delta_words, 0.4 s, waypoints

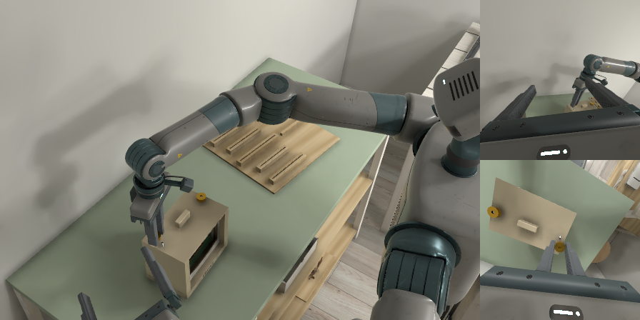R -167 1017 779, 0 100 0, -27 0 -96, 25. L -194 815 526, -45 11 88, 79 -41 46, 128. Base. Camera 1223, 3 70 72, 100 -4 0

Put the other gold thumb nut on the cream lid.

R right 10 down 3 near 1 close 25 L right 0 tipaway 0 B500500500
